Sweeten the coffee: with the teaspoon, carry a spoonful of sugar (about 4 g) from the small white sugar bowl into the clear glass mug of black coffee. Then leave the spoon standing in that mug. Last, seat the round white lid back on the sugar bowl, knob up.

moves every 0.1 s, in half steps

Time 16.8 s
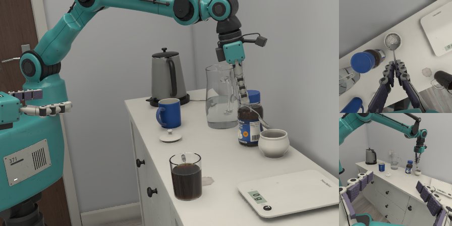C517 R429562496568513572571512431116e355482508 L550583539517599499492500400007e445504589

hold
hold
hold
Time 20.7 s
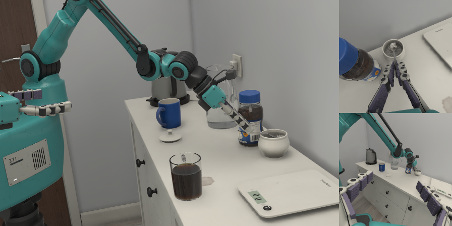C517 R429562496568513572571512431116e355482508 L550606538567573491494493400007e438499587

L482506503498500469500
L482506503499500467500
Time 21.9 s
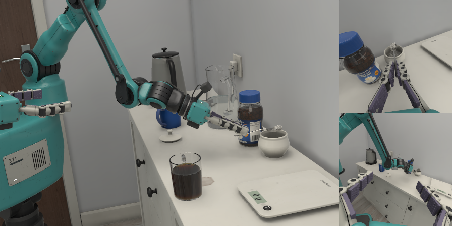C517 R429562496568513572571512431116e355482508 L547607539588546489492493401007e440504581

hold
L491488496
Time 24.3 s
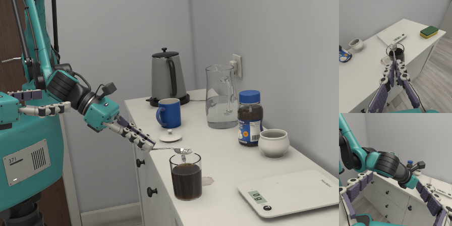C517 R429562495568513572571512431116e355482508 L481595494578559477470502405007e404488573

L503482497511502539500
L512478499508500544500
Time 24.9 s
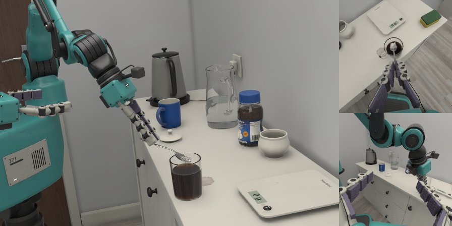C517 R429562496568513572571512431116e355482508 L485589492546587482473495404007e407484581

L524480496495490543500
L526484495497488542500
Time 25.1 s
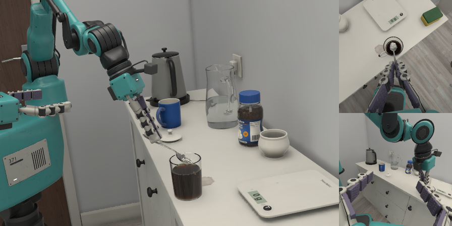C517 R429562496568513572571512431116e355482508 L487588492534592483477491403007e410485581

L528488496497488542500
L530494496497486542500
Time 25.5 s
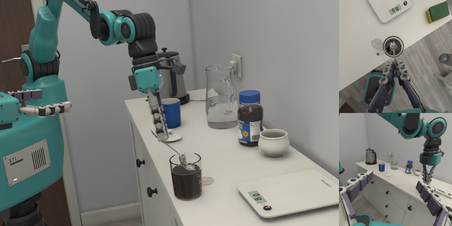C517 R429562496568513572571512431116e355482508 L492587491513598484487486402007e419491578

L539514491503486543500
L541526491504488538500
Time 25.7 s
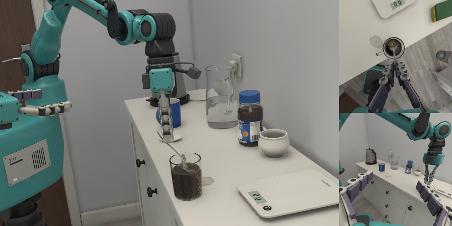C517 R429562496568513572571512430116e355482508 L496589489497599487495487401007e426497574

L539532491503490532500
L529534494502494524500
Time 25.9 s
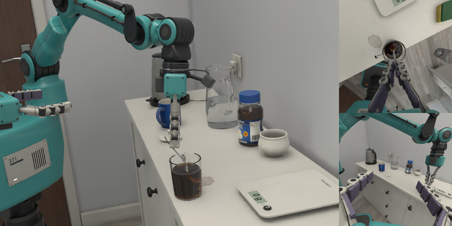C517 R429562495568513572571512430116e355482508 L499592488490599488498487401007e432505571

L522532496502498516500
L512526499
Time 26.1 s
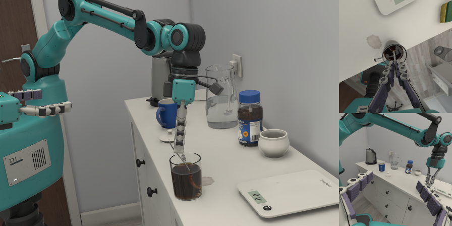C517 R429562496568513572571512431116e355482508 L501595488484598488500488401007e437512569

L506518500
L503510503500500500500
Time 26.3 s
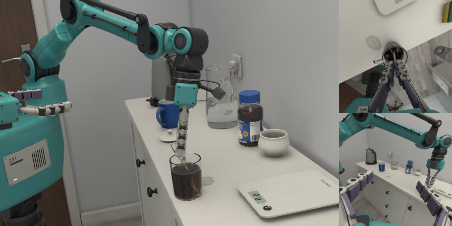C517 R429562496568513572571512431116e355482508 L502598487483598489500488401007e438514568

L501502504500500500513
L501498502
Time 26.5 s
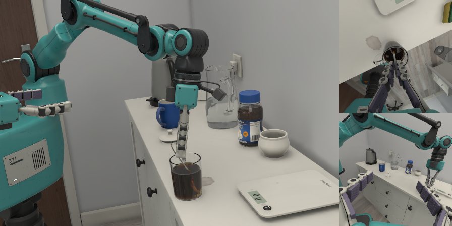C517 R429562496568513572571512431116e355482508 L502598487482598489500489401012e438514568

hold
hold
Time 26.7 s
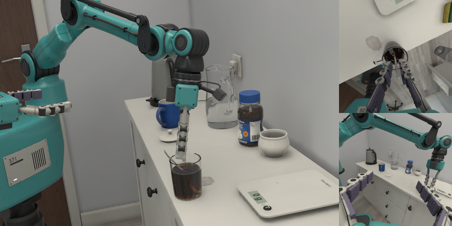C517 R429562496568513572571512431116e355482508 L502598487482598489500489401020e438515568

hold
hold
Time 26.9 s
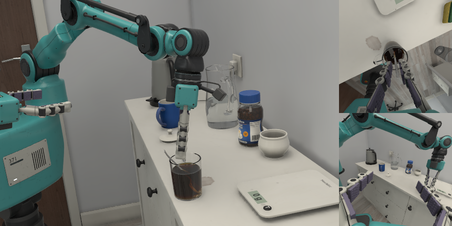C517 R429562496568513572571512431116e355482508 L502598487482598489500489401020e438515568

hold
hold
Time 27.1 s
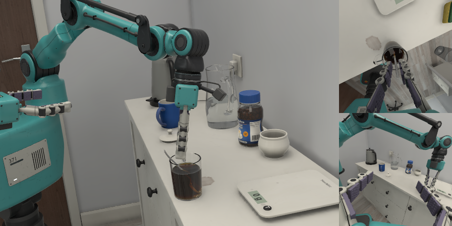C517 R429562496568513572571512431116e355482508 L502598487482598489500489401020e438515568

L501496504
hold
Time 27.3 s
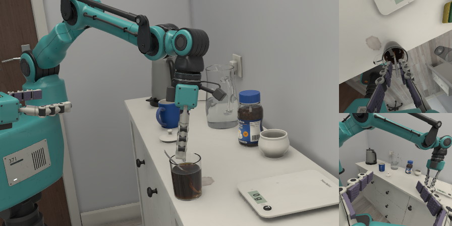C517 R429562496568513572571512431116e355482508 L502598487483598489500489401020e438515568

hold
hold
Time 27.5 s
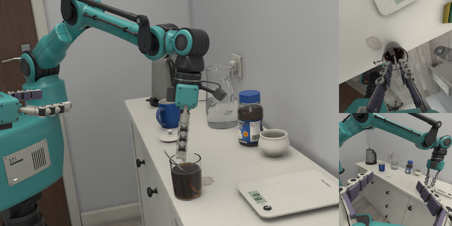C517 R429562496568513572571512431116e355482508 L502598487482598489500489401020e438515568

hold
L501482504
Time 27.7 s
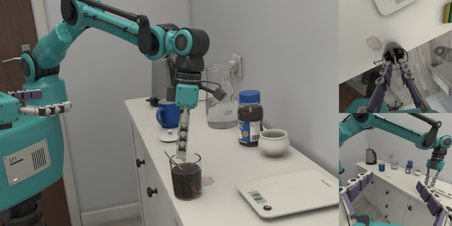C517 R429562496568513572571512431116e355482508 L502598487482598489500489401020e438515568

L502466508
L504440514500498500500
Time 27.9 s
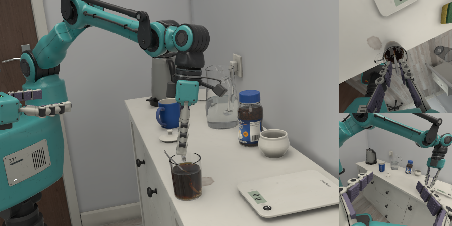C517 R429562495568513572571512431116e355482508 L503595488482598489500489401020e438514568

L503426526501496498500
L496440555507488488500
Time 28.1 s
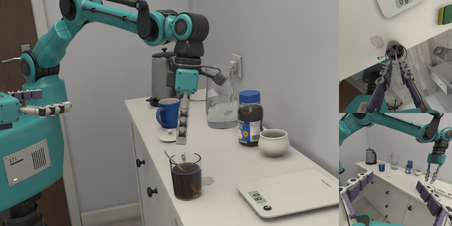C517 R429562495568513572571512431116e355482508 L503588490484598489501489401020e437511570

L488470586511480480504
L478496610514474475500
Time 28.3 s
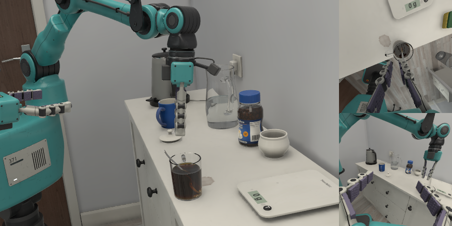C517 R429562496568513572571512431116e355482508 L502586498491599492507493401020e433503574

L475508623515472473508
L476516625515472473500
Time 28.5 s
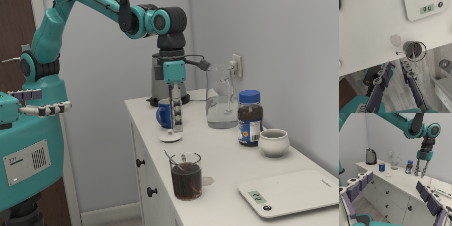C517 R429562496568513572571512431116e355482508 L501587506498600495514495401028e427494580

L476520625516474475504
L477522622516474475500
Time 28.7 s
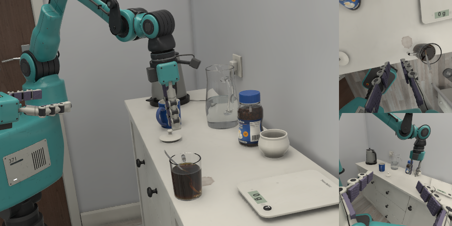C517 R429562496568513572571512431116e355482508 L498590520508600500523498403032e422488585

L477524622516474477505
L478526624516474477500
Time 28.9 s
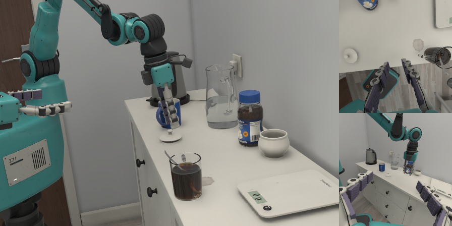C517 R429562496568513572571512431116e355482508 L497591528514599504529500404037e418484590

L478528624516474477504
L480530624516474475500
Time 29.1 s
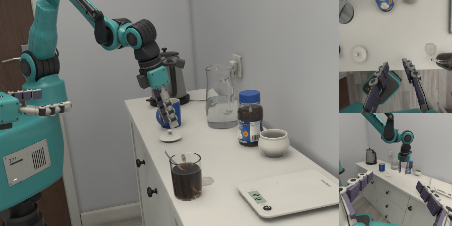C517 R429562496568513572571512431116e355482508 L495595542523597511539502408042e415481593

L479532622516474475500
L479534620516474477500
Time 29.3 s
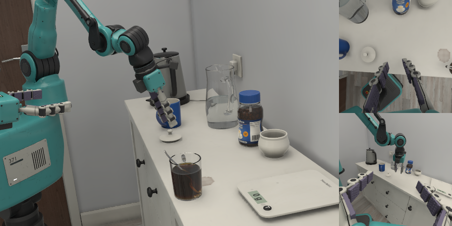C517 R429562496568513572571512431116e355482508 L494597550528595516544502410042e413480596

L481536619516474477500
L481540619516474475500
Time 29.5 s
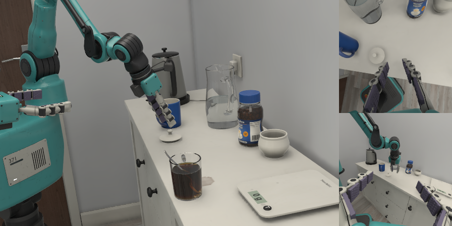C517 R429562496568513572571512431116e355482508 L492602564534591524553503415042e412479597

L484542616516472475500
L487542605516474477500
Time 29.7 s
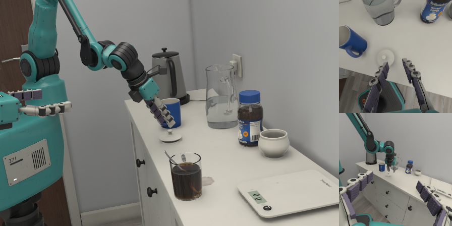C517 R429562496568513572571512431116e355482508 L491606574539587531560501420042e413479597

L491540588515476479500
L496534561510482485500
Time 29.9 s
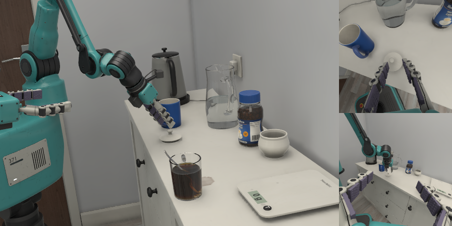C517 R429562496568513572571512431116e355482508 L490609581543582537565500424042e416481595

L500526537508488490500
L501514518
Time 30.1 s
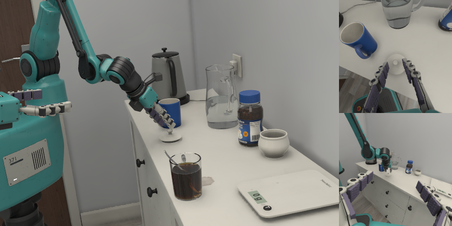C517 R429562496568513572571512431116e355482508 L490612584544580540568500427042e419483593

hold
hold
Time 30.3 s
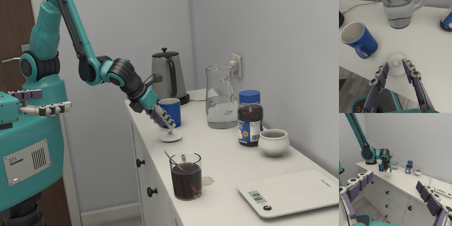C517 R429562496568513572571512431116e355482508 L490612585544580541568500427042e420484592

hold
hold
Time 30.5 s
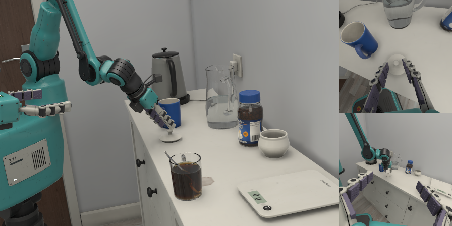C517 R429562496568513572571512431116e355482508 L490612585544580541568500427042e420484592

L500498500
hold
